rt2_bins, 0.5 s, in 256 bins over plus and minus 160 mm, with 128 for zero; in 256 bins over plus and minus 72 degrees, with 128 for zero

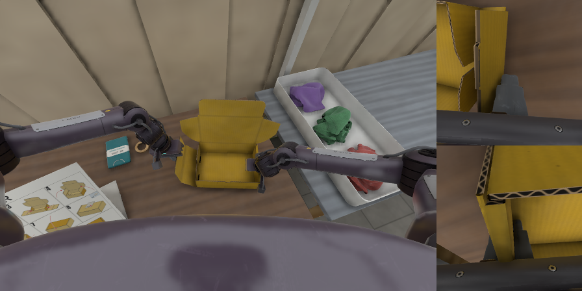R 442 -162 803, 39 0 -92, 2 100 1, 9. L 436 165 868, 0 -25 -97, 3 97 -25, 0. Base. Head 0 60. Camera 117 2 1538, 50 0 -87, 0 -100 0

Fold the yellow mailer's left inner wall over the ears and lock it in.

0 128 128 128 128 128 128 240 127 118 139 130 128 128 255 128 128 128 128 128
